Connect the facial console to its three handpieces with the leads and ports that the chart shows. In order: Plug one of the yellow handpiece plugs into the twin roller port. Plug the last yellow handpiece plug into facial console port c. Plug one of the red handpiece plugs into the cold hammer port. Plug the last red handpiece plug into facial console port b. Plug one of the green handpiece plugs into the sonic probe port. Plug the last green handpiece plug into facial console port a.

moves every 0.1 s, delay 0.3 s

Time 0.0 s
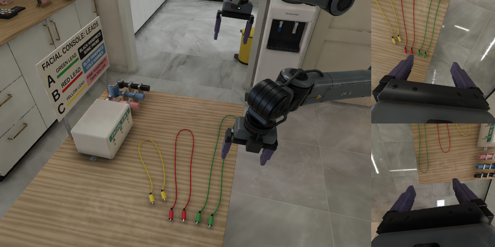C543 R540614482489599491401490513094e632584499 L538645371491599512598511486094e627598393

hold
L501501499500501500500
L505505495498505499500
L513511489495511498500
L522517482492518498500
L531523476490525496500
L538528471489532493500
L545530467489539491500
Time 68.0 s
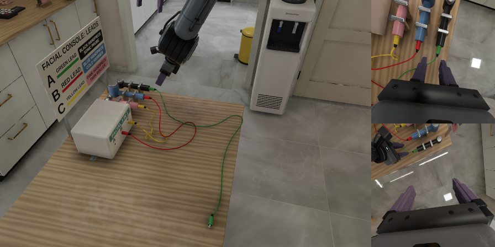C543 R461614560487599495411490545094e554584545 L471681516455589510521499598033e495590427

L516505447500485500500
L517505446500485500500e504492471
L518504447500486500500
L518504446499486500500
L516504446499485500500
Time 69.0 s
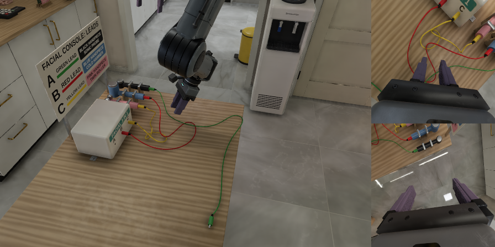C543 R461614560487599495411490545094e554584545 L490680463457589485467500594033e498581397

L517505448499485500500
L518504448500485500500e521485473
L518504447500486500500
L518504447500486500500
L517504448500486500500
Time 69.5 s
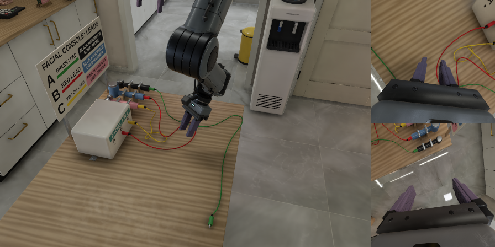C543 R461614560487599495411490545094e554584545 L501682430463589473440500580033e504574382

L518504447500486500500
L519504447500485500500
L519504448500485500500
L516504453500485500500
L513504462500483499500
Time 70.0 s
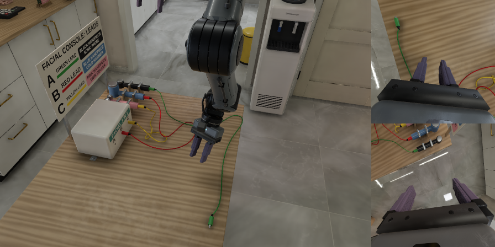C543 R461614560487599495411490545094e554583545 L510685404471589465422500563033e514564370

L511508467500485499500
L511514464500490500500
L509516467500494500500
L504516478500496500500
L499512490500497500500
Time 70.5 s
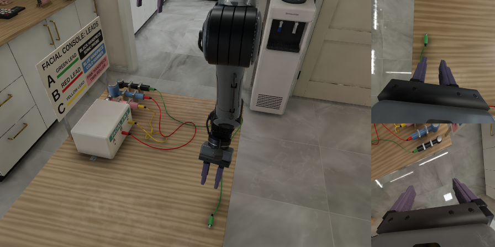C543 R461614560487599495411490545094e554583545 L519687378483589458407500537033e520556363

L499505497
hold
L501500500
hold
L500502498
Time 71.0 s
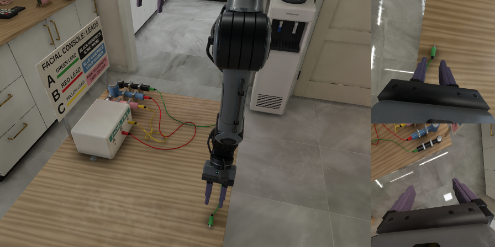C543 R461614560487599495411490545094e554583545 L521695366487589456404500527033e524559364

L498505495
L498509492
L497513489
L496516488
L497517489
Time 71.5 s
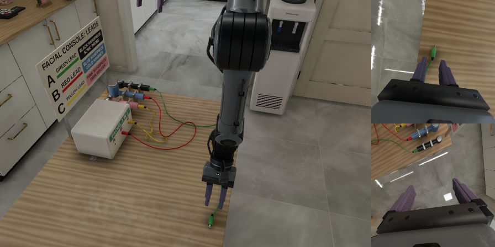C543 R461614560487599495411490545094e554583545 L522695365487589456404500527033e524560364

L498515492
L499512495
L499507498
L500503499
hold
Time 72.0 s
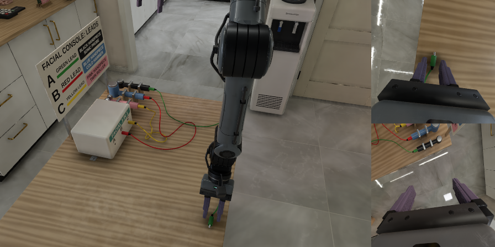C543 R461614560487599495411490545094e554583545 L520704359487589456404500527033e527566368

hold
hold
L500500500500500500468
hold
hold
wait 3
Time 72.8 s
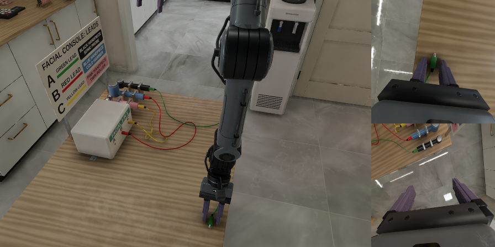C543 R461614560487599495411490545094e554583545 L520706358487589456404500527033e527568369

hold
hold
L500495501
L500488502500501500500
L498478504500503500500
L496467508500504500500
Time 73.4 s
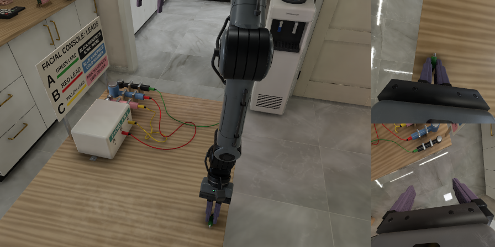C543 R461614560487599495411490545094e554583545 L520706358487589456404500527013e527568369

L490465514500506500500
L483471520500508500500
L481480522500511500500
L483489518500515500500
L483495517500518500500
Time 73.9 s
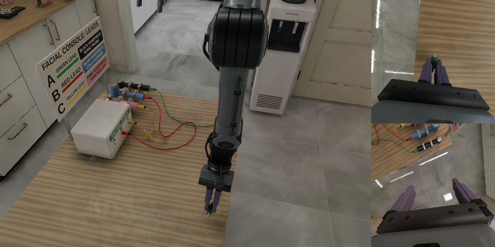C543 R461614559487599495411490545094e554583545 L517693362485589457406500534013e521556363

L479498520500518500500
L474499524500518500500
L472500527500518500500
L472501529500518501500
L472501529500518501500
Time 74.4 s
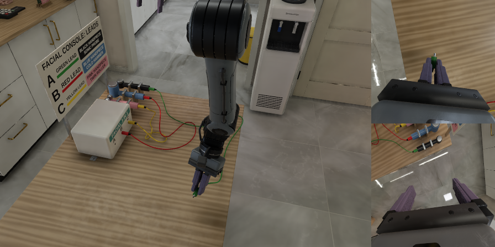C543 R462614559487599495411490545094e554583545 L509687372475589463417500556013e513553363

L473501528500518500500
L472500528500518500500
L472500529501518500500
L472501529501518500500
L472501529500518500500
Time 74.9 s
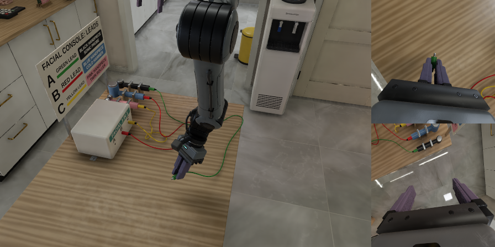C543 R461614560487599495411490545094e554583545 L492687389462589474444500583013e508556367

L473500529500518500500
L473500529500518500500
L473501527500518500500
L476501525500518500500
L481501521500518500500
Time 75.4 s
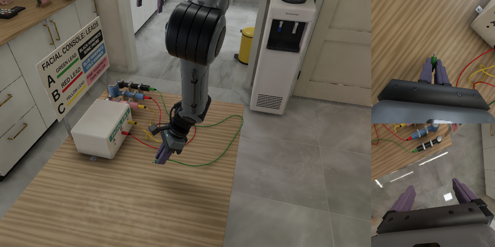C543 R461614560487599495411490545094e554583545 L476687405456589489477500597013e503558370

L482502518501517500500
L481504517501515500500
L477508519500512500500
L472513520500508499500
L472515517500504499500
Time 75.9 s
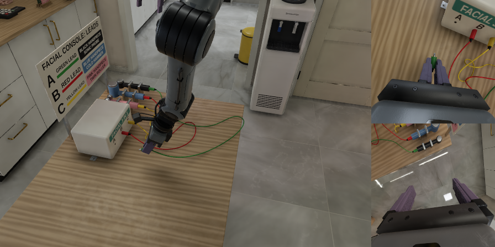C543 R461614560487599495411490545094e554583545 L463688418455589505511500599013e499560374

L479513511500503500500
L489509505
L496503501
L499500500
hold
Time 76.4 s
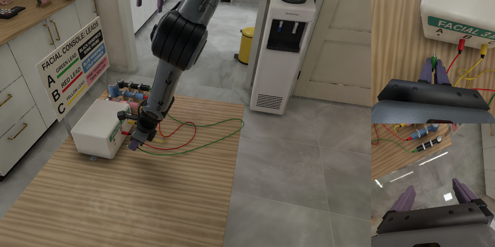C543 R461614560487599495411490545094e554583545 L450695427456589512525500597013e496567381

hold
L493500502
L486500503
L483500504
L485500504
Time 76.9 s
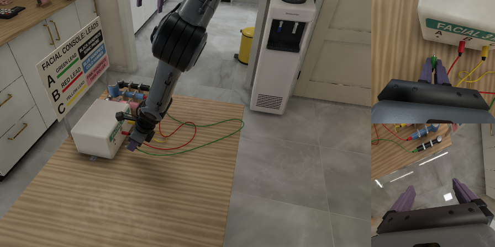C543 R461614560487599495411490545094e554583545 L449695427456589512526500597013e496568382

L488500503
L490500502
L492500502
L492499503
L493499502
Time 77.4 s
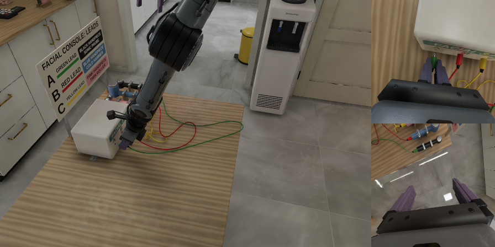C543 R461614560487599495411490545094e554583545 L441696429456589512526500597013e494569385

L492499502
L490499502
L488499503500500501500
L487499503
L487498503
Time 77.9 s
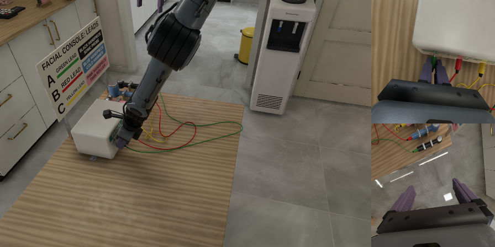C543 R462614559487599495411490545094e554583545 L438695430457589512526500597013e493570387

L490498502
hold
hold
L493498502
L496499501
L500499500
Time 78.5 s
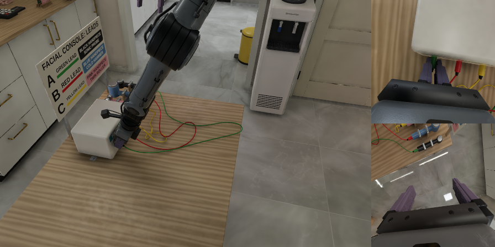C543 R462615559487599495411490545094e554583545 L437696431458590511526500596013e492570387

L502499499
L503499499
hold
hold
L503500499500500500527
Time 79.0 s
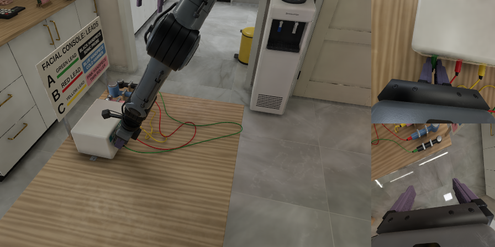C543 R461614560487599495411490545094e554583545 L437696431456589512526500597013e493570387

hold
hold
hold
hold
hold
L502497500
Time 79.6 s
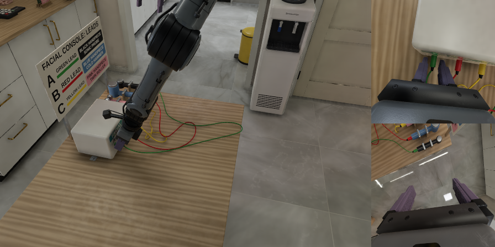C543 R461614560487599495411490545094e554583545 L438696430456589512526500597036e493570387

L504491499
L508483497
L513475496
L517469495
L520465495
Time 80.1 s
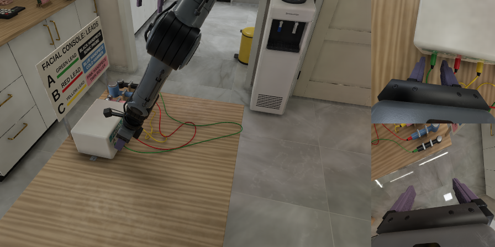C543 R461614560487599495411490545094e554583545 L439693430456589512526500597040e493569385

L524463494
L527464493
L527467493
L524472493
L520478494
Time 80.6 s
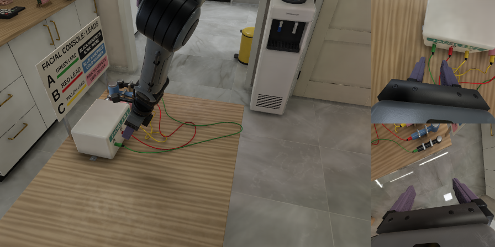C543 R461614560487599495411490545094e554583545 L449676427456589512526500597040e491552374

L515485496
L509491498
hold
hold
hold
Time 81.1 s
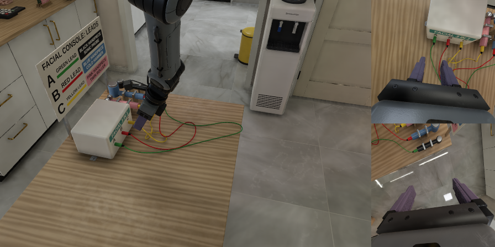C543 R461614560487599495411490545094e554583545 L461661424456589512526500597040e489537369

hold
L500500500
hold
hold
hold
